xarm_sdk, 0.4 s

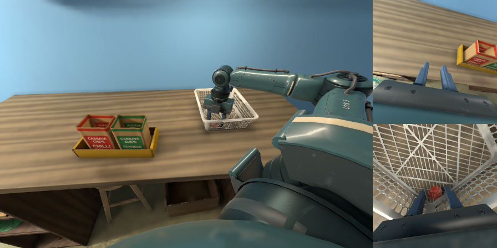R 364 -467 21, 0 0 -100, -92 -40 0, 48. L 582 208 177, 56 -46 -69, -63 -77 0, 30. Base. Head -41 40. Camera 93 -56 412, 57 -51 -64, -66 -75 0
right.set_servo_cartesian([364.3, -467.1, 20.6, 179.8, 0.3, -66.7])
right.set_gripper_position(373)
left.set_servo_cartesian([582.3, 207.6, 176.9, 179.7, -46.4, -39.2])
left.set_gripper_position(229)
base.move(0.0, 0.0, 0.0)
head.move(-41.5, 40.1)

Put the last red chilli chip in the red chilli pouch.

right.set_servo_cartesian([364.9, -466.9, 13.6, 179.9, 0.2, -66.7])
right.set_gripper_position(349)
left.set_servo_cartesian([582.2, 207.6, 176.9, 179.7, -46.4, -39.1])
base.move(-0.1, 0.0, 0.0)
head.move(-41.4, 40.1)
